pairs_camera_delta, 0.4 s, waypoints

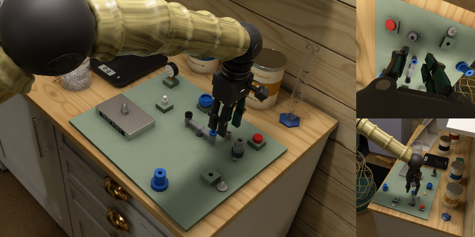R 116 8 1065, -8 73 68, -72 43 -54, 42. Camera 827, 6 -73 -68

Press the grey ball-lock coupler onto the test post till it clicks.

position x=+43 y=+23 z=+0 rotation rx=+0.0 ry=+0.3 rz=-0.3
